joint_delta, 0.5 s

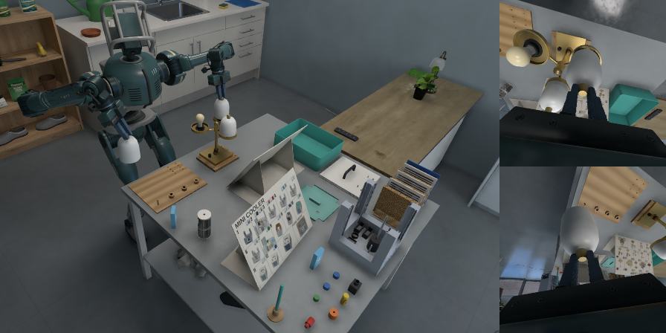R joints 131 67 -102 100 110 -87 2, 465 -313 412, 35 25 -90, -55 83 1, 18. L joints 117 70 -89 126 -79 97 -124, 377 277 333, 25 0 -97, 1 100 0, 18. Torso joints 365. Base. Camera 1509 -851 1193, -49 60 -63, 74 67 8

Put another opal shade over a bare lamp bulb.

R500500500500500500500482 L486507494511485486502482 B500500500
